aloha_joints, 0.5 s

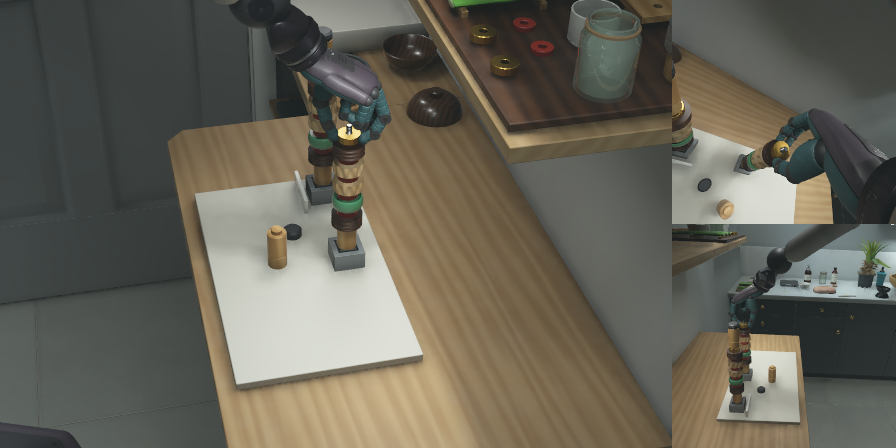R joints -10 36 3 89 -6 19 6, 646 147 236, -1 0 -100, 98 20 -1, 23, tips 14 28 124, 24 66 125, 6 67 124, -10 41 57, -22 42 51. Torso joints 767. Base. Camera 815 -1091 1061, -12 78 -62, 99 15 1
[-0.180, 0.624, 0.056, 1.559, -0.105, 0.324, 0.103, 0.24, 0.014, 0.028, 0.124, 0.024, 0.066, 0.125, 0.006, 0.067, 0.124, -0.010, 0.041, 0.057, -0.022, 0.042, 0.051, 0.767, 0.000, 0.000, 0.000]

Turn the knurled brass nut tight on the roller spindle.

[-0.790, 0.834, -0.631, 1.345, -0.192, 0.816, 1.302, 0.09, 0.018, 0.048, 0.118, 0.022, 0.056, 0.122, 0.006, 0.056, 0.121, -0.010, 0.043, 0.056, -0.021, 0.042, 0.050, 0.767, 0.000, 0.000, 0.000]
